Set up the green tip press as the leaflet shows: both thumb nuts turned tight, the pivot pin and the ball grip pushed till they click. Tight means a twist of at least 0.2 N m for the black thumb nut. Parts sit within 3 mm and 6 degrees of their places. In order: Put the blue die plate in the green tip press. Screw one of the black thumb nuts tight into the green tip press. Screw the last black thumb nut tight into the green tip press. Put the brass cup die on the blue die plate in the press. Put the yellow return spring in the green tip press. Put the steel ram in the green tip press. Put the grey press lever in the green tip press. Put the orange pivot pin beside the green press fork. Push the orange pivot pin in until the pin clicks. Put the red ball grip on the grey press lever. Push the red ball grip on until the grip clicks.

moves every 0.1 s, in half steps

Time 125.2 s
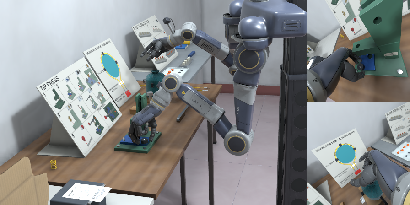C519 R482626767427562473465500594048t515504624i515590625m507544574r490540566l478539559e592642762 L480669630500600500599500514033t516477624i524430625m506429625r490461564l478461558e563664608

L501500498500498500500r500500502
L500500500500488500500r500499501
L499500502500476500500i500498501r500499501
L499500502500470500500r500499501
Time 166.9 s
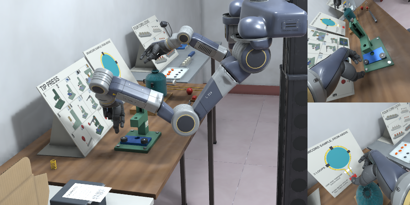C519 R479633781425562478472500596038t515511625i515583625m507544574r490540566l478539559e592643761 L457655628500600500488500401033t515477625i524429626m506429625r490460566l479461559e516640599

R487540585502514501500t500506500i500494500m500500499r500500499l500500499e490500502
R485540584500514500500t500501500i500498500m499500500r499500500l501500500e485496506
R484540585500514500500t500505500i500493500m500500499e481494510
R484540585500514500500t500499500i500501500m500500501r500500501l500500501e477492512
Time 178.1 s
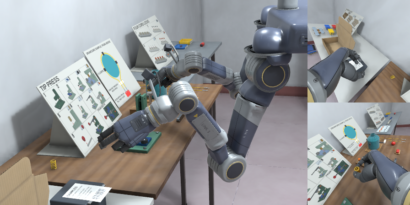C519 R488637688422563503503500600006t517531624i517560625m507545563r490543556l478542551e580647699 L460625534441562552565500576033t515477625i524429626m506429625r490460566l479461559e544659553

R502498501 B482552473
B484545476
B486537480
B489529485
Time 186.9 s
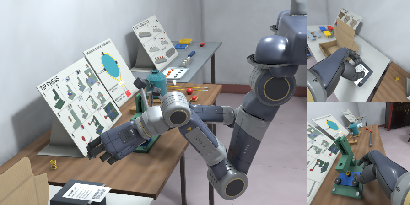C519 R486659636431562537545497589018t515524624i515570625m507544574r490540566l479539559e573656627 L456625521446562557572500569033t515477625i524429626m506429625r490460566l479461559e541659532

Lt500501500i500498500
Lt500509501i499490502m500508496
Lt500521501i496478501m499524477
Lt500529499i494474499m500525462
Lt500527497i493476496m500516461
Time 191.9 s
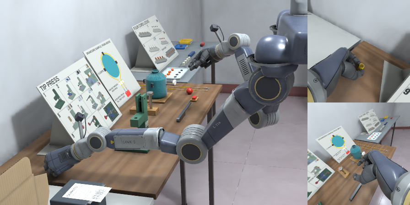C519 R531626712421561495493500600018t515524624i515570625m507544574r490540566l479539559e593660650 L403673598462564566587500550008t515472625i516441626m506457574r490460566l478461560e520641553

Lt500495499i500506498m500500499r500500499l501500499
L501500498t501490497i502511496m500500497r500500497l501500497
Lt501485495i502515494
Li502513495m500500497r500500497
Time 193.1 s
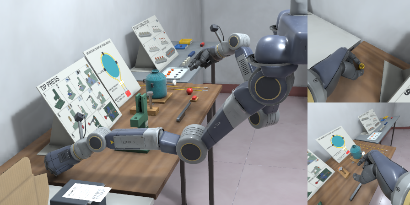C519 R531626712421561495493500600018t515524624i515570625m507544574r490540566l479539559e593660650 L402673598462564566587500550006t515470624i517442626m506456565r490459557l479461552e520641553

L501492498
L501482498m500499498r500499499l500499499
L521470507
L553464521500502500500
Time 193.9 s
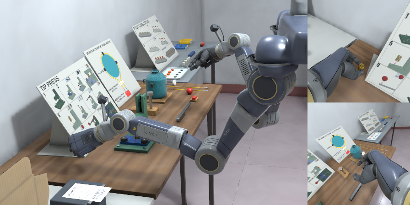C519 R531626712421561495493500600018t515524624i515570625m507544574r490540566l479539559e593660650 L424661607464565567588500547007t515471625i516443626m506455563r490458556l478458551e534651554

L590466536500506500500
L590466536500506500500
L589466537500506500500
L589466537501508498500
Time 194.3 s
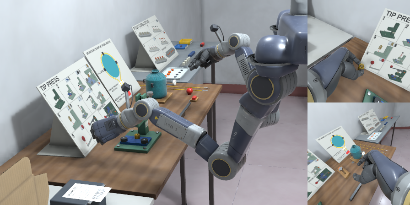C519 R531626712421561495493500600018t515524624i515570625m507544574r490540566l479539559e593660650 L444654615467565569590500543007t515471625i516443626m506455563r490458556l478458551e544656553

L589466537501508498500
L589466537500506500500
L585466539500506500500
L579470542
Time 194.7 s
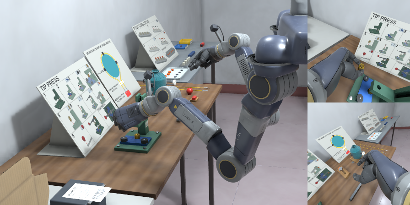C519 R531626712421561495493500600018t515524624i515570625m507544574r490540566l479539559e593660650 L463647623470564570592500539007t515471625i516443626m506455563r490458556l478458551e551658553

L564478548500504500500
L545488553
L529494553
L520496548
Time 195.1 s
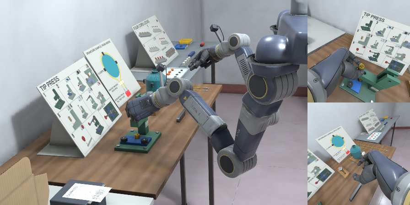C519 R531626712421561495493500600018t515524624i515570625m507544574r490540566l479539559e593660650 L472645635471565571593500538007t515471625i516443626m506455563r490458556l478458551e552657557

L513498534
L509498520
L507498511
hold
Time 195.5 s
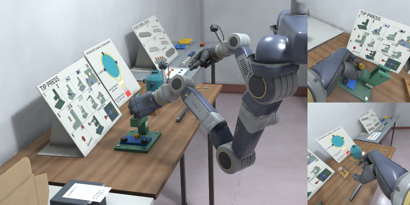C519 R531626712421561495493500600018t515524624i515570625m507544574r490540566l479539559e593660650 L474644640471565571593500538007t515471625i516443626m506455563r490458556l478458551e552656560

hold
hold
L498502496
L498504496
L495506496
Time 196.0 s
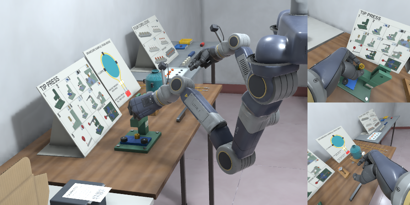C519 R531626712421561495493500600018t515524624i515570625m507544574r490540566l479539559e593660650 L473645640471564571593500538007t515471625i516443626m506455563r490458556l478458551e552656560

L495504496
hold
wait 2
L503500497
L504504498
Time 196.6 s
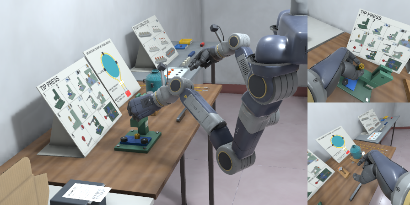C519 R531626712421561495493500600018t515524624i515570625m507544574r490540566l479539559e593660650 L472646639471565571593500538007t515471625i516443626m506455563r490458556l478458551e552656559

L504504498
L501506498
hold
hold
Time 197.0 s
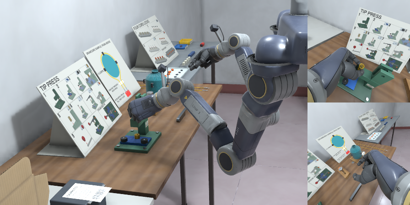C519 R531626712421561495493500600018t515524624i515570625m507544574r490540566l479539559e593660650 L473647640471564571593500538007t515471625i516443626m506455563r490458556l478458551e552656559

hold
Lt501492498i501507498
Lt499500500i500500501
Lt500502500i500499500
Lt500503500i500498499
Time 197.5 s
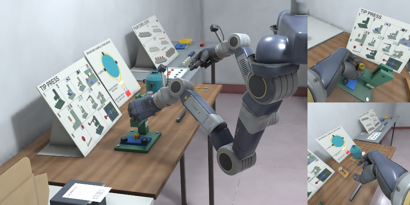C519 R531626712421561495493500600018t515524624i515570625m507544574r490540566l479539559e593660650 L473647639471564571593500538009t515472625i516441627m506455563r490458556l478458551e552656559

Lt500504500i500497499
Lt500507499i499489499m500500502r500501502l500501501
Lt500506500i499489500m500499504r500502506l501502505
Lt500501500m500501507r500501505l500501504
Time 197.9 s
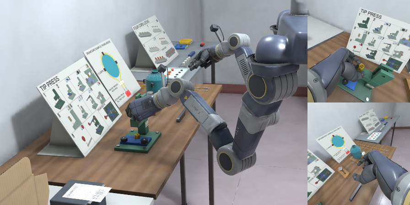C519 R531626712421561495493500600018t515524624i515570625m507544574r490540566l479539559e593660650 L473647639471565571593500538020t515478624i515433625m506455565r490459558l478460552e552656559

Lm500501504l501502504
Lm500502505r500500502l501501504
L504496493m500501504r500500502l501501504
L507488485m500501504r500500502l500499503
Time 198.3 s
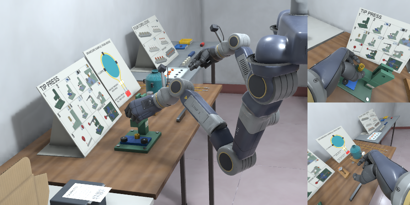C519 R531626712421561495493500600018t515524624i515570625m507544574r490540566l479539559e593660650 L473647639471565571593500538020t515477625i515429625m506457570r490459562l479461557e552657559

L511480478m500500502r500500502l500500502
L511474471m500499502r500500502l500500501
L513472469r500500502
L512476473r500500502
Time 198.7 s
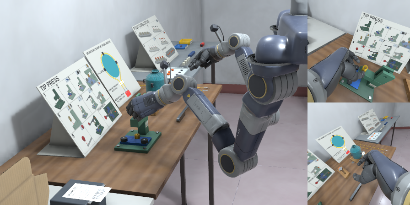C519 R531626712421561495493500600018t515524624i515570625m507544574r490540566l479539559e593660650 L475642634471564571593500538019t515477625i515429625m506457574r490459565l478461560e553657557

L509482479
L506486484
L503492490
hold
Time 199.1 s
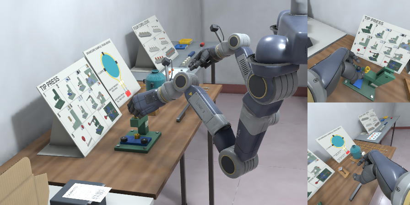C519 R531626712421561495493500600018t515524624i515570625m507544574r490540566l479539559e593660650 L476639631471564571593500538020t515477625i515429625m506456574r490460566l478461560e553658557

hold
R477514502t500495500i500506500 L488496477500498500500
R452530507500502503500t500486500i500514500 L471492453502496501500
R429544511501506506500 L457488433502492501500
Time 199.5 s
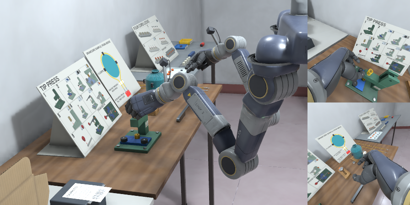C519 R526629713421561495494500600026t515519624i515575625m507544574r490540566l479539559e593660648 L473638626470564570592500539020t515477625i515429625m506456574r490460566l478461560e553658555

R416554514499506507500 L450486419502490501500
R410558514499506507500i500503500 L448486413500490500500
R413556514501506506500 L447488414500490500500
R422550513502506507500 L448486415502490501500
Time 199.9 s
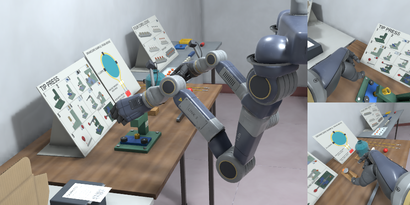C519 R506642717418557498498501600039t515510624i515584625m507544574r490540566l479539559e591661645 L461636608464564568589500546020t515477625i515429625m506456574r490460566l478461560e550658553

R434540510 L449486414502490501500
R454528506502504504500 L455486410502490501500
R473516504500504503500 L463486407502490501500
R489506501 L474486403502490501500
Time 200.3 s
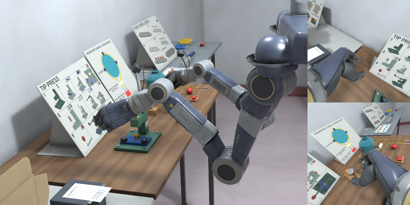C519 R495649719416555500500500600039t515510624i515584625m507544574r490540566l479539559e589660645 L450633588459563566585500552020t515477625i515429625m506456574r490460566l478461560e546658550

L486486400500490500500
L499486401500490500500
L508488400502490501500
L515488398502492501500
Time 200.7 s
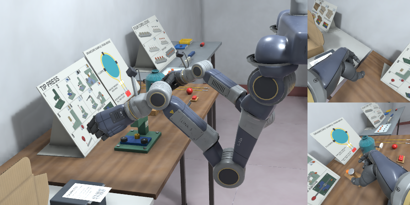C519 R495649719416555501501500600039t515510624i515584625m507544574r490540566l479539559e588660645 L449630566454562563581500559020t515477625i515429625m506456574r490460566l478461560e545659546

L519488399500492500500
L519488402500492500500
L519490402500492500500
L520490400500490500500
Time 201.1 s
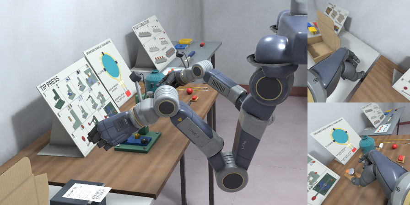C519 R495649719416555501501500600039t515510624i515584625m507544574r490540566l479539559e588660645 L452628544450562560577500563020t515477625i515429625m506456574r490460566l478461560e545659542

L519490402502490501500
L517490413502492501500
L513490428500494500500
L510492451
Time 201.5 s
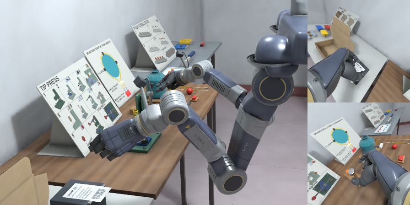C519 R495649719416555501501500600039t515510624i515584625m507544574r490540566l479539559e588660645 L456626525446561558573500568020t515477625i515429625m506456574r490460566l478461560e541658538

L507496470500498500500
L504498485
L502498494
hold
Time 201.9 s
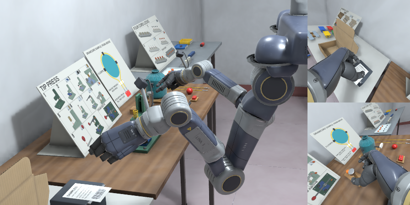C519 R495649719416555501501500600039t515510624i515584625m507544574r490540566l479539559e588660645 L456625521446561557573500569020t515477625i515429625m506456574r490460566l478461560e540658537

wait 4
L502500501
hold
hold
hold
R488508495
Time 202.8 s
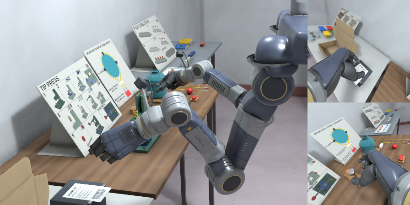C519 R495649719416555501501500600039t515510624i515584625m507544574r490540566l479539559e588660645 L456625521446561557573500569020t515477625i515429625m506456574r490460566l478461560e540658537

R474516494
R470518496502500501500
R473518498
R480514499
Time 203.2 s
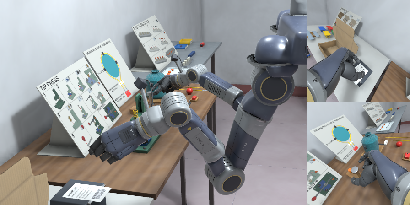C519 R489653719416555501501500600039t515510624i515584625m507544574r490540566l479539559e586659646 L456626521446562557573500569020t515477625i515429625m506456574r490460566l478461560e540658537

R487508500
R494504501
hold
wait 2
Rt500506500i500494500
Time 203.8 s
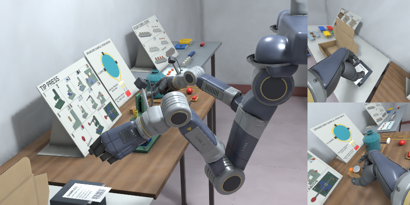C519 R486654719416554501501500600039t515510624i515584625m507544574r490540566l479539559e585659646 L456625521446561557573500569020t515477625i515429625m506456574r490460566l478461560e540658537

hold
hold
Rt500504500i500495500
Rt500503500i500495500
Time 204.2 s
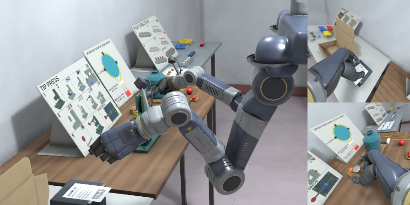C519 R486654719416554501501500600030t515516624i515577625m507544574r490540566l479539559e585659646 L456625521446561557573500569020t515477625i515429625m506456574r490460566l478461560e540658537

Rt500503500
Rt500503500i500496500
Rt500504500i500496500
Rt500504500i500496500
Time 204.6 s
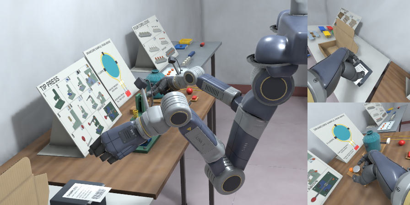C519 R486654719416554501501500600024t515519624i515572625m507544574r490540566l479539559e585659646 L456625521446561557573500569020t515477625i515429625m506456574r490460566l478461560e540658537

Rt500504500i500496500
Rt500504500i500496500
Rt500504500i500496500
Rt500504500i500496500
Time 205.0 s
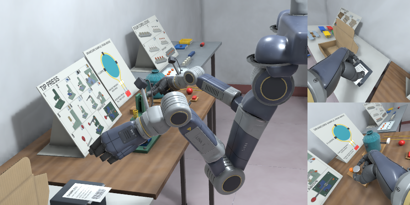C519 R486654719416554501501500600017t515524624i515567625m507544574r490540566l479539559e585659646 L456625521446561557573500569020t515477625i515429625m506456574r490460566l478461560e540658537

Rt500504500i500496500
Rt500504500i500496500
Rt500503499i500496499r500500499
Rt501509498i502490497m500500497r500500498l500501498
Rt501516496i502484495r500500497l501500497
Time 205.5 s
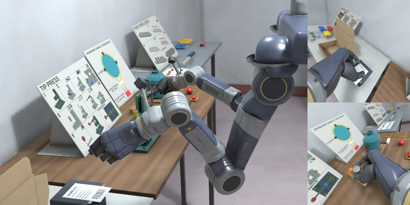C519 R486654719416554501501500600013t515526624i515565625m507544574r490540565l479539559e585659646 L456625521446561557573500569020t515477625i515429625m506456574r490460566l478461560e540658537

Rt501517495i502485495m500500497r500500497l501500497
Rt501518495i502484495m500500497r500500497l501500497
Rm500500497r500500497
Rm500500497r500500497l500500498
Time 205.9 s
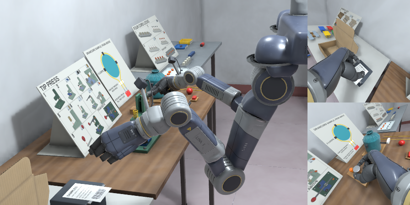C519 R486654719416554501501500600012t515527624i515564625m507544569r490540561l479539555e585659646 L456625521446561557573500569020t515477625i515429625m506456574r490460566l478461560e540658537

Rm500500497r500500497l500500498
R501492498
R503482500m500500497r500501497l500501498
R504466495
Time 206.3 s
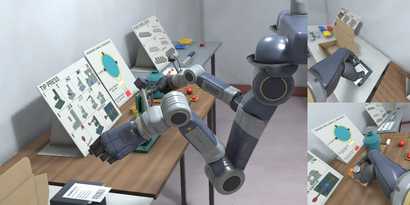C519 R487652719416554501501500600012t514527624i515564625m507544566r491540558l479540553e585659646 L456625521446562557573500569020t515477625i515429625m506456574r490460566l478461560e540658537

R507454488m500500497
R512450463500504500500
R521454431500506500500m500501498r499501499l500501499
R528460409500508500500
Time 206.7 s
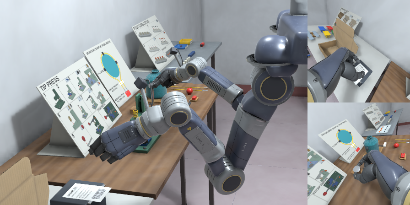C519 R490642708416555504504500600012t514527624i515564625m507545563r490541557l479541552e585659644 L456625521446562557573500569020t515477625i515429625m506456574r490460566l478461560e540658537

R531462403500510500500
R531464403500508500500t503517496r500502499
R531464403500508500500 L503498500
R526464402500508500500
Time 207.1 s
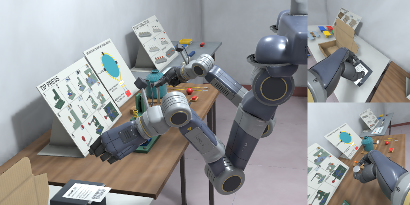C519 R495635690417554509510499599012t515528624i515564625m507545563r490542556l478541551e589662637 L456625521446562557573500569020t515477625i515429625m506456574r490460566l478461560e540658537

R519462402500510500500e494500492
R506462401500510500500
R494462401499510502500
R480462402498510499500
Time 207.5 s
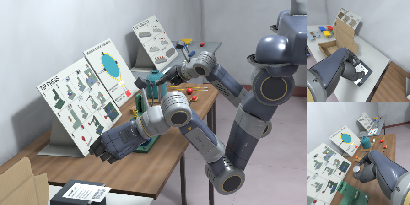C519 R496626666417554516519500598012t515528624i515564625m507545563r490543556l478541551e585661635 L456625521446561557573500569020t515477625i515429625m506456574r490460566l478461560e540658537

R467464405498512499500
R457464407500512500500
R453464409500510500500
R451470418500510500500
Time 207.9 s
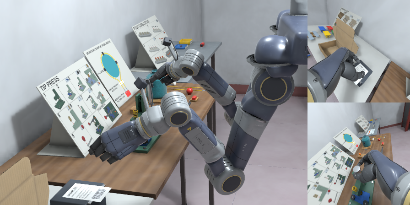C519 R486618646419554524528500596012t515528624i515564625m507545563r490543556l478541551e567653629 L456625521446561557573500569020t515477625i515429625m506456574r490460566l478461560e540658537

R447480433500508500500
R449494458500506500500
R459510487
R472518505
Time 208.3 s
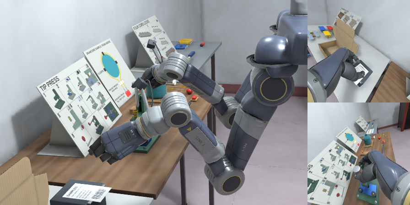C519 R476619639421554527532499595012t515528624i515564625m507545563r490543556l478541551e558645624 L456626521446561557573500569020t515477625i515429625m506456574r490460566l478461560e540658537

R483514512
R492506506
R499500502
hold
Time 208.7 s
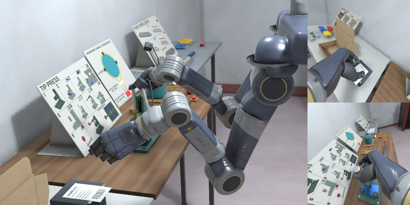C519 R474620640421554527532499595012t515528624i515564625m507545563r490543556l478541551e558645624 L456625521446561557573500569020t515477625i515429625m506456574r490460566l478461560e540658537

hold
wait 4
R504498501
hold
hold
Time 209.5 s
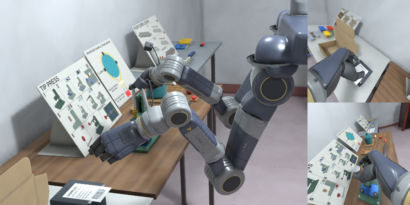C519 R474620640421554527532499595012t515528624i515564625m507545563r490543556l478541551e558645624 L456625521446561557573500569020t515477625i515429625m506456574r490460566l478461560e540658537

R505502504500500503500
R507504504
R507502504502500501500
hold
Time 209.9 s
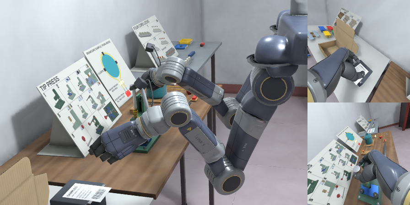C519 R474621641420553527532499595012t515528624i515564625m507545563r490543556l478541551e559647625 L456625521446561557573500569020t515477625i515429625m506456574r490460566l478461560e540658537

hold
hold
R503500500
R501502498
R501506498
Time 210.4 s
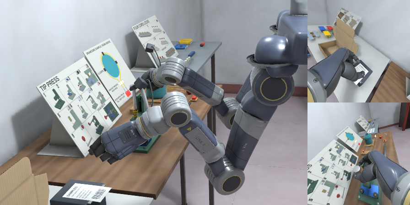C519 R474621640420553527532499595012t515528624i515564625m507545563r490543556l478541551e560647625 L456625521446561557573500569020t515477625i515429625m506456574r490460566l478461560e540658537

R501508498
R502510501
R503510503
R504510501
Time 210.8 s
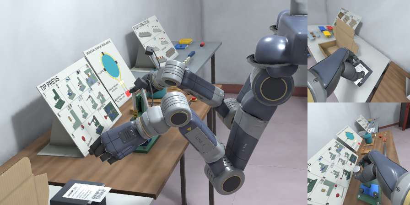C519 R474624640420553527532499595012t515528624i515564625m507545563r490543556l478541551e561648625 L456625521446561557573500569020t515477625i515429625m506456574r490460566l478461560e540658537

R503510500
R503508500
R503508503
R503510503500500500500
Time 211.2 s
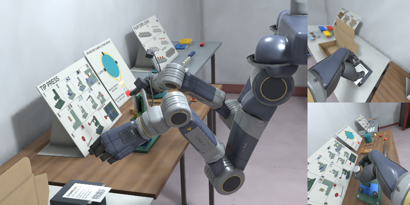C519 R474626640420553527532499595012t515528624i515564625m507545563r490543556l478541551e562649625 L456625521446561557573500569020t515477625i515429625m506456574r490460566l478461560e540658537

R503510500
R503510500
R503510500
R503510503
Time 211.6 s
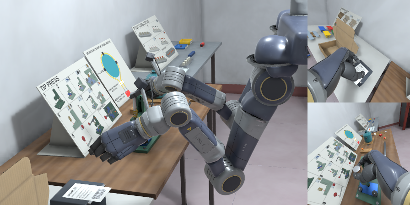C519 R474629640420553527532499595012t515528624i515564625m507545563r490543556l478541551e563650625 L456625521446561557573500569020t515477625i515429625m506456574r490460566l478461560e540658537

R503508503
R504508501
R503510500
R503510500
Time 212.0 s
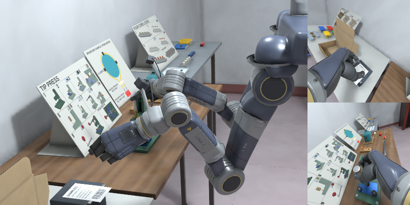C519 R474631640420553527532499595012t515528624i515564625m507545563r490543556l478541551e564650625 L456625521446561557573500569020t515477625i515429625m506456574r490460566l478461560e540658537

R503510500
R502510501
R503508503
R504508501
